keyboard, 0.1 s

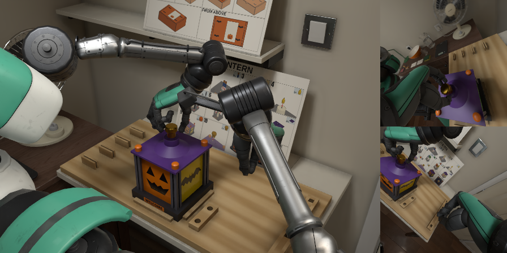R 107 440 579, -1 100 0, 42 0 91, 0, tips 15 40 123, 23 47 125, 6 49 124, -10 42 61, -21 40 54. L -48 487 807, 0 100 0, 97 0 -23, 35, tips 15 -22 124, 23 -72 126, 6 -71 125, -10 -40 66, -21 -39 60. Base. Camera 1556, 0 52 86, 100 0 0

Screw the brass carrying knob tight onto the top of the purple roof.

L> x1 thumb 1 -1 0 index 0 1 0
